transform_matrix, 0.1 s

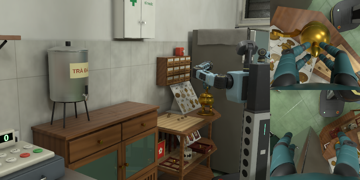R 218 -301 371, 0 0 -100, 0 100 0, 112, tips 19 -66 131, 19 66 131, -19 66 131, -19 -66 131. L 531 22 252, 0 0 -100, -96 27 0, 21, tips 19 18 131, 19 -19 131, -19 -18 131, -19 19 131. Base. Camera -1698 1624 676, 92 -36 -17, -37 -93 0
right matrix: -1.000 -0.001 -0.002 0.218 -0.001 1.000 0.002 -0.301 0.002 0.002 -1.000 0.371; gripper: 0.112; thumb: 0.019 -0.066 0.131; index: 0.019 0.066 0.131; middle: -0.019 0.066 0.131; ring: -0.019 -0.066 0.131
left matrix: -0.271 -0.963 0.000 0.531 -0.963 0.271 -0.003 0.022 0.003 0.000 -1.000 0.252; gripper: 0.021; thumb: 0.019 0.018 0.131; index: 0.019 -0.019 0.131; middle: -0.019 -0.018 0.131; ring: -0.019 0.019 0.131
base: 0.000 0.000 0.000

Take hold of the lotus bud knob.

right matrix: -1.000 -0.001 -0.002 0.218 -0.001 1.000 0.001 -0.301 0.002 0.001 -1.000 0.371
left matrix: 0.405 -0.914 0.000 0.530 -0.914 -0.405 -0.006 0.023 0.005 0.002 -1.000 0.255; thumb: 0.019 0.019 0.131; middle: -0.019 -0.019 0.131
